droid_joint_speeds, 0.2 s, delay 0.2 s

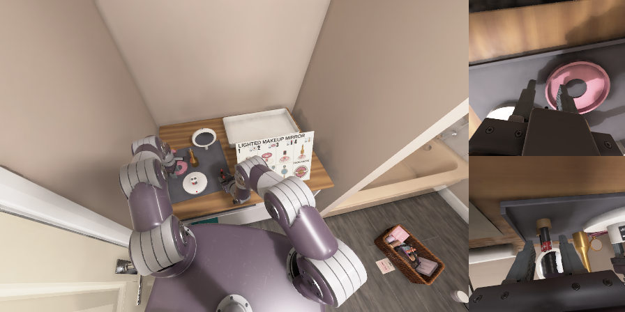R joints -37 73 34 71 -1 -53 1, 477 128 56, 65 50 -57, -61 79 1, 40. L joints 29 72 31 44 1 33 64, 478 420 37, 0 -1 -100, 100 6 0, 37. Torso joints 885. Base. Camera 16 12 930, 57 7 -82, 13 -99 0

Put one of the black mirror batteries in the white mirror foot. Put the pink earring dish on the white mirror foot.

[0.00, 0.00, 0.00, -0.01, 0.00, 0.01, 0.00, 0.57, 0.00, 0.01, -0.01, -0.01, 0.00, 0.01, 0.00, 0.61, -0.001, 0.000, 0.000, 0.00]
